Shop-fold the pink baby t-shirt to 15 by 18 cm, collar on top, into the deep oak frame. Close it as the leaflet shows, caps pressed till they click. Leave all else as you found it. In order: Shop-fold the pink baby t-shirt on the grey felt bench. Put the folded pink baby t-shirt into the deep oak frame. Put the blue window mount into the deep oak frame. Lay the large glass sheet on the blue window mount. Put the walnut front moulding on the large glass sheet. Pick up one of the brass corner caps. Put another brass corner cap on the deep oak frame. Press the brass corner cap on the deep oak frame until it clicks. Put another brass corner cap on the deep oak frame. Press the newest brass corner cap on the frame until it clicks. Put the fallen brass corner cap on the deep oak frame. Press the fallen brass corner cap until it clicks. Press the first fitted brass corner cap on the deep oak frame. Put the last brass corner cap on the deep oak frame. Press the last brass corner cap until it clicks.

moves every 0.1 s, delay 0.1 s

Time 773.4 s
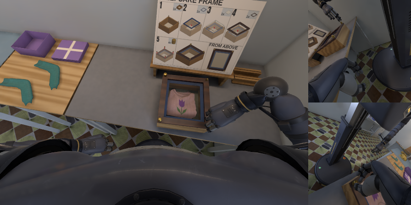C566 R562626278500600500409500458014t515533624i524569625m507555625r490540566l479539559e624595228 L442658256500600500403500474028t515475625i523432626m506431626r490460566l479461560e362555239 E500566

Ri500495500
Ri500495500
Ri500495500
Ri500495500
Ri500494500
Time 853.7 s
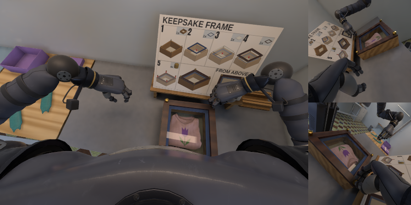C566 R571628302500600501400500491002t515539624i523556625m506555626r490540566l478539560e622599237 L465617304500600500401500485028t515475625i523432626m506432626r490459566l479461560e374582264 E500566

R499499500
Rm500505501
Rm499488495
Rm499485494
Rm500489495
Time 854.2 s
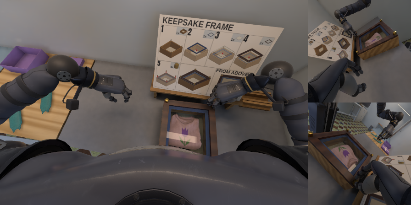C567 R570628302500600500400500491009t515538625i523556625m507567630r490540566l478539560e622599238 L465617304500600499401500485028t515475625i523432626m506432626r490459566l479461560e374582263 E500566

Rt500496500i500504500m500499498
R500500500t500490500i500510500m500509499
hold
Rm500506500
hold
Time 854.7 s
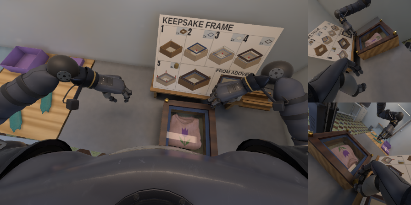C566 R570628302500600500400500491019t515530625i523564625m506565625r490540566l478539560e622599238 L465617304500600499401500485028t515475625i523432626m506432626r490459566l479461560e374582263 E500566

hold
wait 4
R500502500
R500504500
R500505500
R500505500
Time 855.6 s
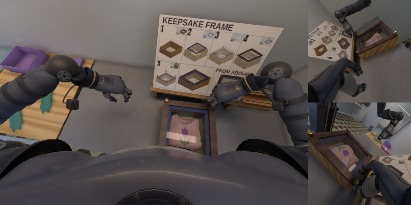C566 R570629302500600500400500491023t515528625i523566625m506566625r490540566l478539560e622599237 L465618304500600499401500485028t515475625i523432626m506432626r490459566l479461560e373582263 E500566

R499505500
R499504500
R500504500
R500504499
R500503499
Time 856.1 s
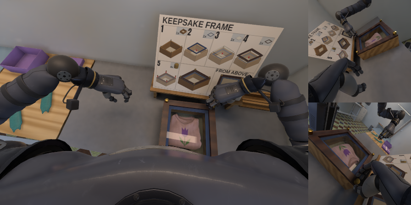C566 R570631302500600500400500491023t515528625i523566625m506566625r490540566l478539560e621600237 L465618304500600499401500485028t515475625i523432626m506432626r490459566l479461560e373582263 E500566

hold
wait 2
Rt500506500i500495500m500495500
hold
Rt500506500i500495500m500494500
Rt500505500i500495500m500494500
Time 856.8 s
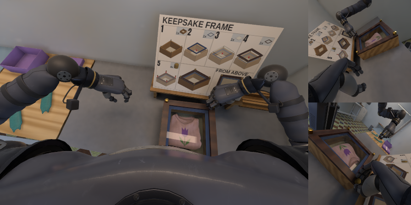C566 R570632302500600500400500491016t515532625i523563625m506563626r490540566l478539560e621600236 L465618304500600499401500485028t515475625i523432626m506432626r490459566l479461560e373582263 E500566

Rt500505500i500495500m500499500
Rt500500499i500495500m500500499
Rt500503499i500499500m500497499
Rt501510496i499496498m500492497r500500499l501500499
Rt501516495i499494497m499490496r500500497l501500497
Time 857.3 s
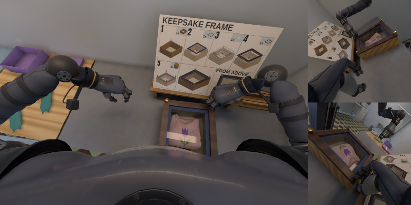C566 R570632302500600500400500491011t515534625i524558626m506561626r490540566l478539560e621600236 L465618304500600499401500485028t515475625i523432626m506432626r490459566l479461560e373582263 E500566

Rt501516495i499493497
Rr500500497l501500497
Rt501515495m500490496r500500497l501500497
Rt501516494
Rt501518493i498494498m500488495r500500497l500500498
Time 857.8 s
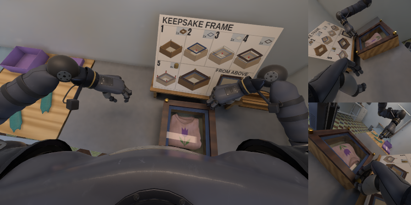C566 R570632302500600500400500491007t515536624i524556625m506560626r490540562l479539556e621600236 L465618304500600499401500485028t515475625i523432626m506432626r490459566l479461560e373582263 E500566

Rr500500497l500500498
Rl500500498
Rr500501498l500501498
hold
Rt501519493i499493498r500501498l500501499
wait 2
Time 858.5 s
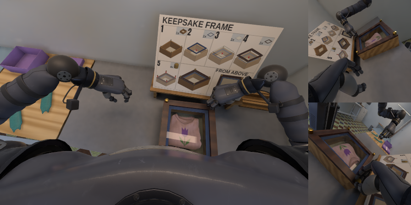C566 R570632302500600500400500491007t516536624i524556625m506560626r490541557l479541552e621600236 L465618304500600499401500485028t515475625i523432626m506432626r490459566l479461560e373582263 E500566

Ri498493497r499502499l500501499
R499499501
R499498501
hold
R500497500
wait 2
Rt500515495i499495498m499490496
Rt500505499i500498500m500497499
Rt500499500i500501500m500501500
Rt500498500i500502500m500502500
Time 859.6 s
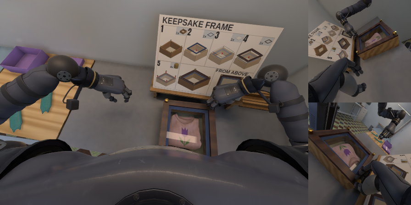C566 R570631302500600500400500491009t515535625i524557625m506561627r490542556l478542551e621600236 L465618304500600499401500485028t515475625i523432626m506432626r490459566l479461560e373582263 E500566

Rt500497499i500503499m500503499
R500499500t500497499i500504499m500504499
Rt500491500i500510500m500507499r500500503l500498504
Rt500493501i500508501m500505500r500499504l500499503
Rr500498507l501498506
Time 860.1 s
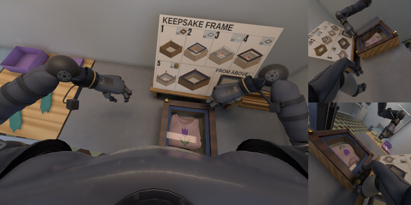C566 R570631302500600500400500491023t515528624i524565625m506568625r490542558l478540553e621600237 L465618304500600499401500485028t515475625i523432626m506432626r490459566l479461560e373582263 E500566

Rt500498500r500500504
Rm500499500r500500504l500500503
Rr500500502l500500502
Rr500500502
Rr500500502
Rr500499501l501500501
Rr500499501
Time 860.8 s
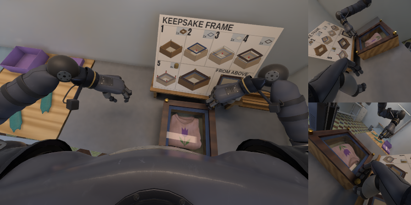C566 R570631302500600500400500491028t515525624i524568626m506568626r490540566l479539559e621600237 L465618304500600499401500485028t515475625i523432626m506432626r490459566l479461560e373582263 E500566

hold
R500499500t500496500i500504500m500504500
R500495500t500489500i500511500m500511500
R500491500
R503488499501500500500
R507486497502500500500
R513488492503500500500
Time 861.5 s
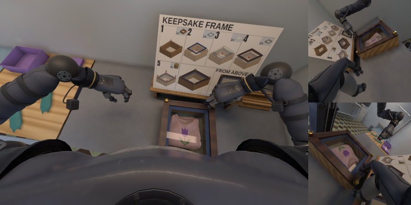C567 R571628302500600500400500491048t515515624i524578626m506579626r490540566l479539559e622599237 L465618304500600499401500485028t515475625i523432626m506432626r490459566l479461560e374582263 E500566

R518491489504500500500
R522493488504500500500
R523494487504500500500
R522495487504500500500
R522495488505500500500
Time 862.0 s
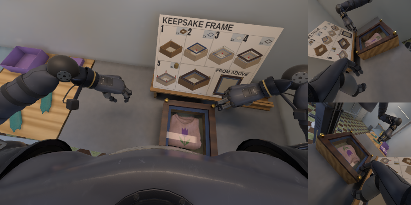C566 R580623297499600507400500492050t515514624i524579626m506579626r490540566l479539559e623595226 L465618304500600499401500485028t515475625i523432626m506432626r490459566l479461560e373582263 E500566

R522494488504500500500
R522493488504500500500
R523495488505500500500e495498481
R523496488505500501500e499491479
R523496487504500500500e501487478
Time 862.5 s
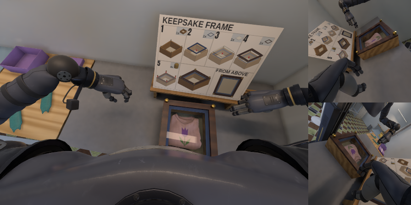C566 R592619290499599517400500492050t515514624i524579626m506579626r490540566l479539559e620595214 L465618304500600499401500485028t515475625i523432626m506432626r490459566l479461560e373582263 E500566

R523496487504500500500e500487479
R520497489504500500500e497493484
R516497492503500500500e496498490
R511498495502500500500
R507499497
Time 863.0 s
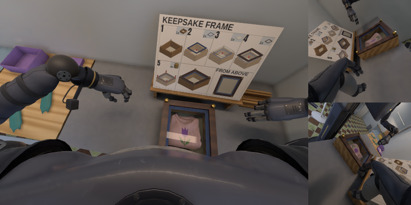C566 R604617285498597525400500492050t515514624i524579626m506579626r490540566l479539559e619591205 L465617304500600499401500485028t515475625i523432626m506432626r490459566l479461560e373582263 E500566

R503500498501500500500
R501500499
hold
hold
hold
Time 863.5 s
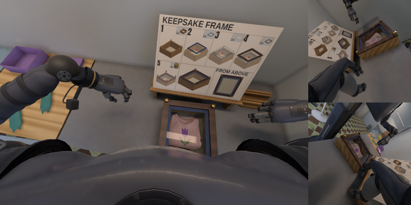C566 R606617284497596526400500492050t515514624i524579626m506579626r490540566l479539559e618591204 L465617304500600499401500485028t515475625i523432626m506432626r490459566l479461560e373582263 E500566

hold
hold
hold
hold
hold
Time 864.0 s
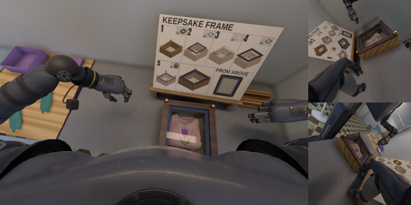C566 R605617284498597526400500492050t515514624i524579626m506579626r490540566l479539559e618591204 L465617304500600499401500485028t515475625i523432626m506432626r490459566l479461560e373582263 E500566

hold
hold
hold
hold
hold
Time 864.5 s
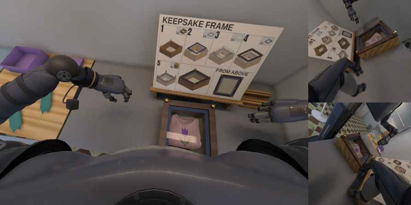C566 R605617284498597526400500492050t515514624i524579626m506579626r490540566l479539559e618591204 L465617304500600499401500485028t515475625i523432626m506432626r490459566l479461560e373582263 E500566

done
